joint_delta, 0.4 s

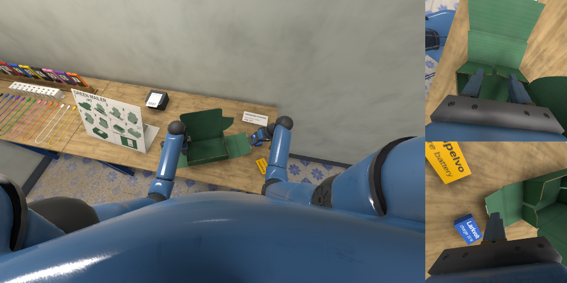R joints 22 6 90 26 -104 -24, 452 -266 81, 4 45 -89, -12 89 44, 0. L joints -15 4 97 0 -100 -69, 449 120 82, 2 0 -100, 99 11 2, 54. Torso joints 774. Base. Camera 87 -6 879, 44 -4 -90, -8 -100 0

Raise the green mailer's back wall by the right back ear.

R545546373498493442501 L503505468503515496503 T499 B500500500
